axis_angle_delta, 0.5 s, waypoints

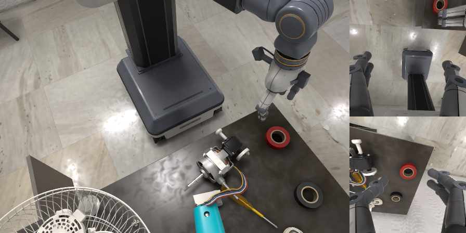R 661 20 135, 13 4 -99, -26 97 1, 74, tips 0 -46 145, 12 44 146, -12 45 147. L 551 172 288, 0 0 -100, 0 -100 0, 126, tips 0 75 145, 12 -74 147, -12 -74 147. Camera 832 -308 674, -42 17 -89, 45 89 -5

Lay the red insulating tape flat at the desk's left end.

done
